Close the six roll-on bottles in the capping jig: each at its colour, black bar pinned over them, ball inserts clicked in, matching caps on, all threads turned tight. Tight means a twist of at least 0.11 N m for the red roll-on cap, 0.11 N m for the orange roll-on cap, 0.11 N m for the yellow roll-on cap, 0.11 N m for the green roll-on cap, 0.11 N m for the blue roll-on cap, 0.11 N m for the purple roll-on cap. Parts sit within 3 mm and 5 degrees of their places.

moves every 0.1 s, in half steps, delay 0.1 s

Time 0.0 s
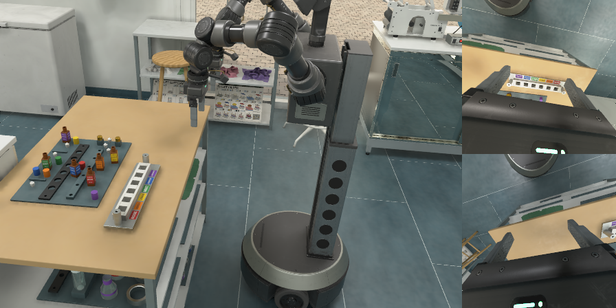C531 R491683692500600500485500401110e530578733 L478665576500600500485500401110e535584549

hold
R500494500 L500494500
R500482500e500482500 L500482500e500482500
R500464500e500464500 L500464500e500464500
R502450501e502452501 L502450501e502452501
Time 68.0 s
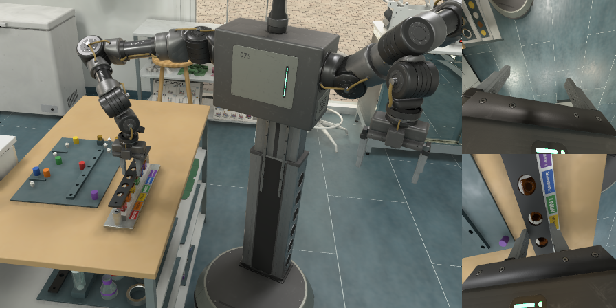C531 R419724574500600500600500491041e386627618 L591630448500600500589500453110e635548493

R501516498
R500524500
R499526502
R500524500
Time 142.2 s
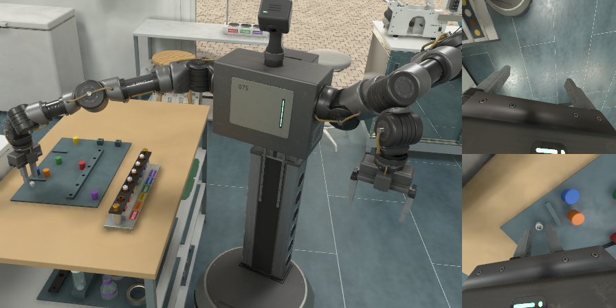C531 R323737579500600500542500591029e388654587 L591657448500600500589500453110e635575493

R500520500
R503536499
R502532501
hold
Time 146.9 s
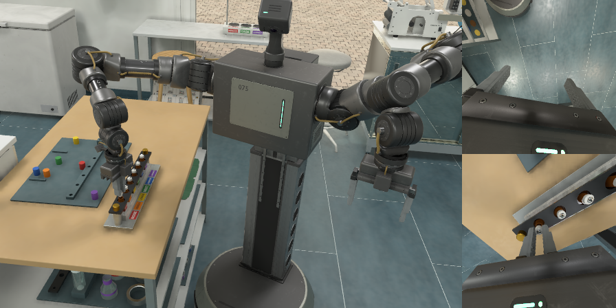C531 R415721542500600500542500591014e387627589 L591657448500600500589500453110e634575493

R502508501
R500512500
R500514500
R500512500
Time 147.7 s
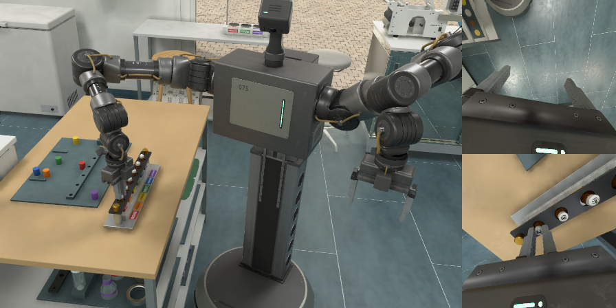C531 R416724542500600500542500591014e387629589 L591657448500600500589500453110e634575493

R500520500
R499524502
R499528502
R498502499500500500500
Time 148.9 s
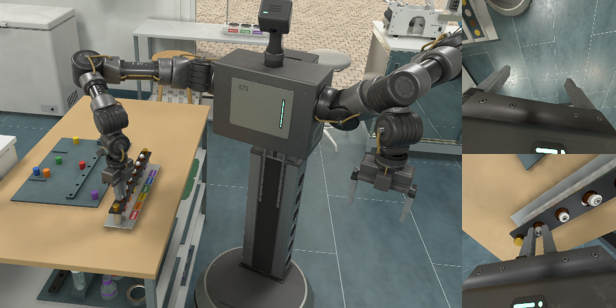C531 R416725542500600500542500591015e387630588 L591657448500600500589500453110e634575493

hold
hold
R499488502
R499472502
R487464511500496500500
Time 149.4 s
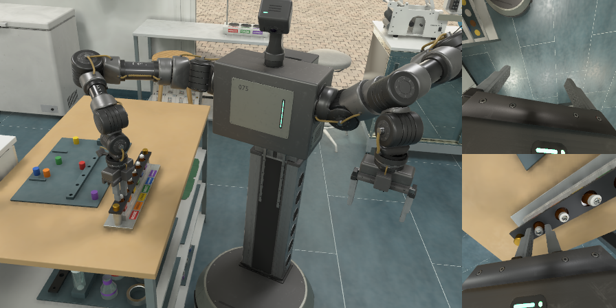C531 R416725542500600500542500591024e387630589 L591657448500600500589500453110e634575493

R466470524500488500500
R434484542500480500500
R408502558500472500512
R392516570501464498500e491514598
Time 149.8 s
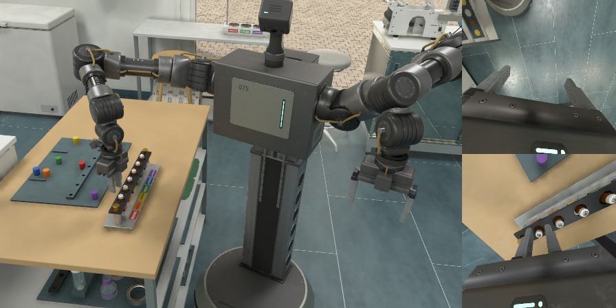C531 R409719546500600500535501593024e386628598 L591657448500600500589500453110e634575493

R390522573500460500500e497514592
R387522574502456501500
R390520573501454503500
R390520573499452502500
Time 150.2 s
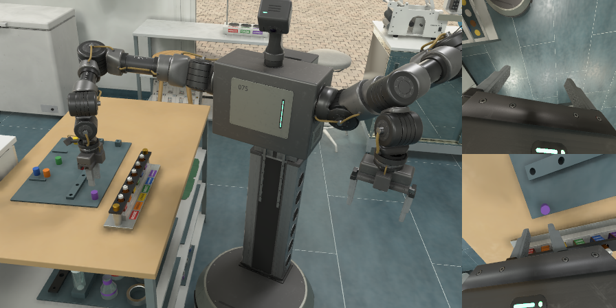C531 R387723561501600500509500600036e385631617 L590657448500600500588500453110e634575493

R387520574499450502500
R387522574502450501500
R388522572501452503500
R388522572501456503500
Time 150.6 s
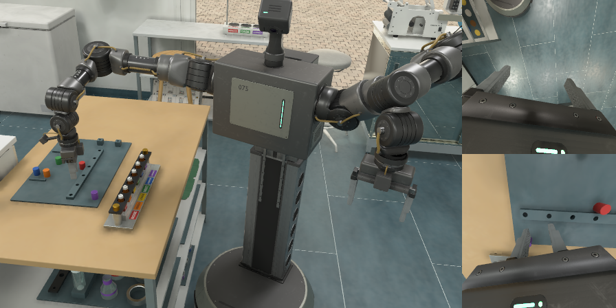C531 R364727576501600500475500597036e386635627 L591657448500600500589500453110e634575493

R386520571501458503500
R394520566501462503500
R402520560501468503500e493522458
R425522546501478503500e493530458
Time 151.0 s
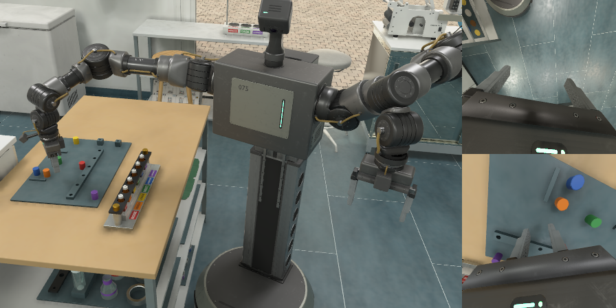C531 R342731590501600500448500586036e385637625 L591657448500600500589500453110e634575493

R452526529502486501500
R477518511
R492508502499496502500
hold
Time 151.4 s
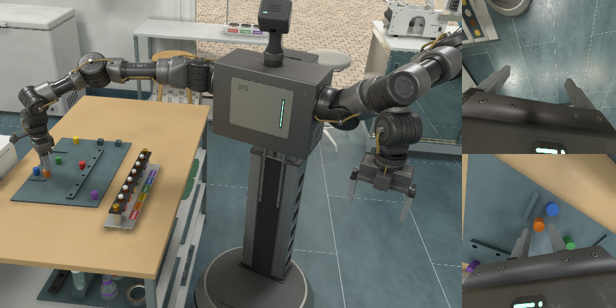C531 R331736597501600500439500579036e384642617 L590657448500600500589500453110e634575493

hold
hold
R498514499
R499526497
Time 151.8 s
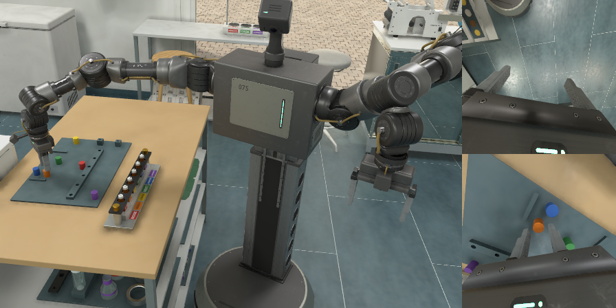C531 R331736597500600500438500578036e384643618 L591657448500600500589500453110e634575493

R501528498
R501522498
R500514500
hold
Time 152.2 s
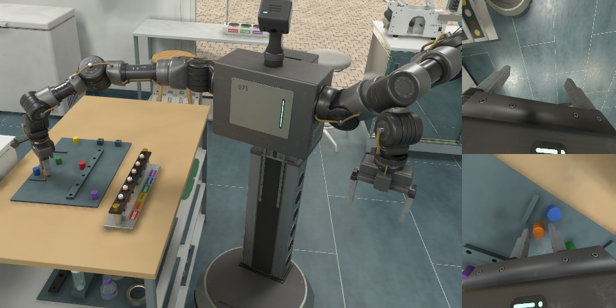C531 R331741597500600500438500579036e384645616 L591657448500600500589500453110e634575493

hold
hold
R502498501500500500477
hold
R500500500
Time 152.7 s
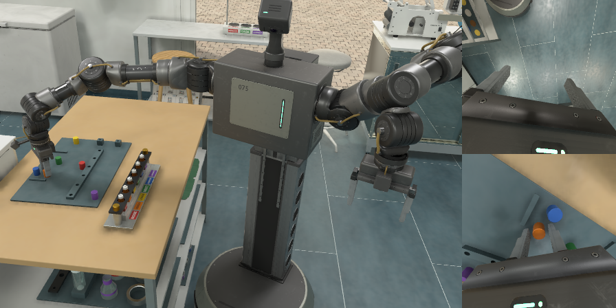C531 R331741597500600500438500579036e384646616 L591657448500600500589500453110e634575493

hold
hold
hold
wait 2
R500496500 L500496500
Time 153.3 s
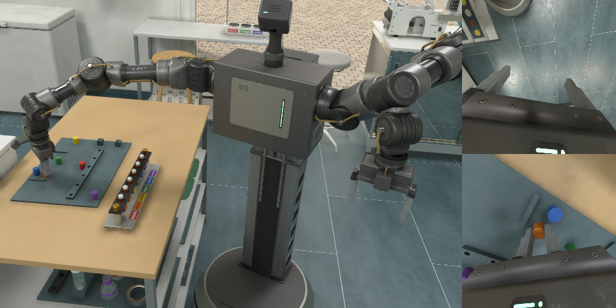C531 R331741597500600500438500579023e385646616 L591657448500600500589500453110e634575493

R500486500e499486497 L500486500e500486500
R500470500e499468497 L500470500e500470500
R500454500e499456497 L502454501e500456500
R502444501e499450502 L502446501e498450503
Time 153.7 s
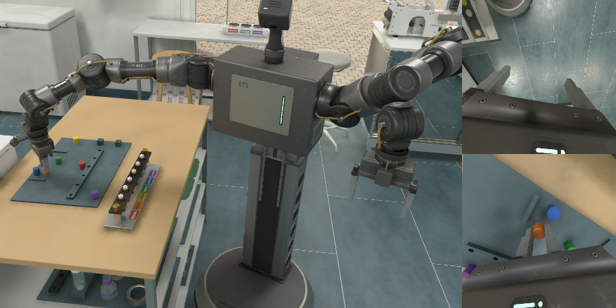C531 R330737597500600500438500578023e384643616 L590653448500600500589500453110e634572493

R502444501e499450502 L502446501e498450503
R500450500e500452500 L500450500e499452502
R500454500e499454497 L500454500e500454500
R500454500e499454497 L500454500e500454500
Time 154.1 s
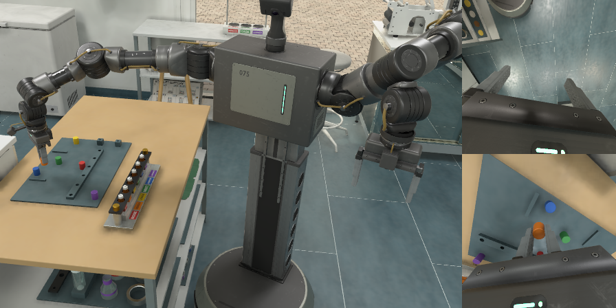C531 R331726597500600500438500579023e384633616 L591642448500600500588500453110e634562493

R502454501e501454498 L500456500e500456500
R502456501e501456498 L500456500e500456500
R502460501e499458497 L500460500e501458498
R500472500e500466493 L500470500e503464495
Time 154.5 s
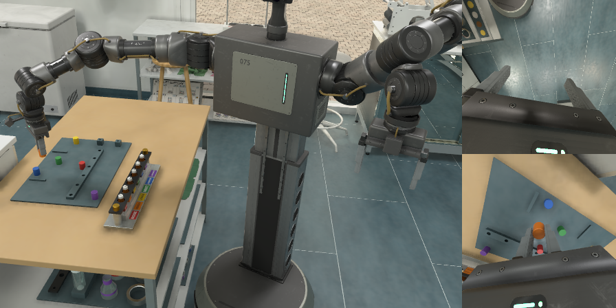C531 R331717597500600500438500579023e384623616 L591633448500600500589500453110e634553493

R500486500
hold
hold
hold
